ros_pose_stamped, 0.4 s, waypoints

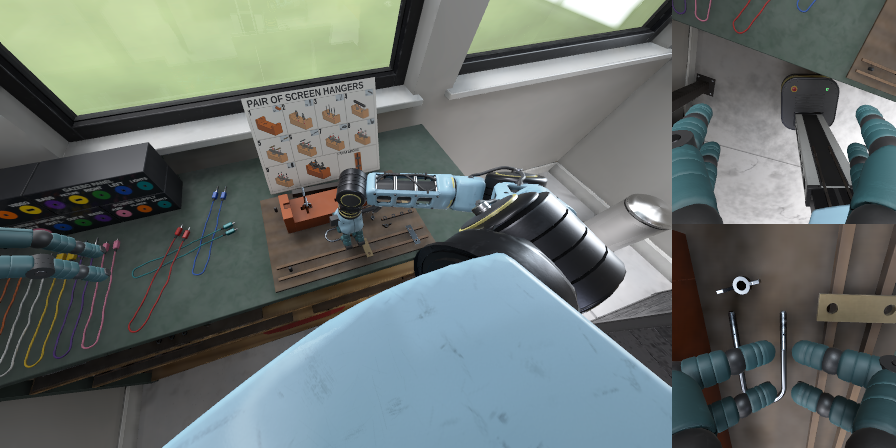R 354 -264 26, 2 0 -100, -96 29 -2, 10, tips 19 -13 109, 19 13 109, -19 13 109, -19 -14 109. L 361 199 379, 0 0 -100, 0 -100 0, 112, tips 19 66 131, 19 -66 131, -19 -66 131, -19 66 131. Base. Head -36 58. Camera 108 -41 630, 42 -31 -85, -59 -81 0
right_pose: {position: {x: 0.3541, y: -0.2642, z: 0.0257}, orientation: {x: -0.596, y: 0.803, z: -0.006, w: 0.005}}
right_gripper: {position: 0.0105}
right_thumb: {thumb_x: 0.0186, thumb_y: -0.0134, thumb_z: 0.1089}
right_index: {index_x: 0.0186, index_y: 0.0133, index_z: 0.1086}
right_middle: {middle_x: -0.0186, middle_y: 0.0133, middle_z: 0.1088}
right_ring: {ring_x: -0.0186, ring_y: -0.0135, ring_z: 0.1088}
left_pose: {position: {x: 0.3605, y: 0.1988, z: 0.3794}, orientation: {x: 1.000, y: 0.000, z: -0.001, w: 0.000}}
left_gripper: {position: 0.1117}
left_thumb: {thumb_x: 0.0186, thumb_y: 0.0661, thumb_z: 0.1310}
left_index: {index_x: 0.0186, index_y: -0.0661, index_z: 0.1311}
left_middle: {middle_x: -0.0186, middle_y: -0.0661, middle_z: 0.1311}
left_ring: {ring_x: -0.0186, ring_y: 0.0661, ring_z: 0.1310}
base: {forward: 0.0000, left: 0.0000, turn_left: 0.000}
head: {pan: -0.632, tilt: 1.019}

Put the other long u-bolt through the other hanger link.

right_pose: {position: {x: 0.3547, y: -0.2631, z: 0.0017}, orientation: {x: -0.593, y: 0.805, z: -0.006, w: 0.006}}
right_gripper: {position: 0.0102}
right_thumb: {thumb_x: 0.0186, thumb_y: -0.0133, thumb_z: 0.1084}
right_index: {index_x: 0.0186, index_y: 0.0135, index_z: 0.1088}
right_middle: {middle_x: -0.0186, middle_y: 0.0131, middle_z: 0.1088}
right_ring: {ring_x: -0.0186, ring_y: -0.0133, ring_z: 0.1085}
left_pose: {position: {x: 0.3606, y: 0.1987, z: 0.3793}, orientation: {x: 1.000, y: 0.000, z: -0.001, w: 0.000}}
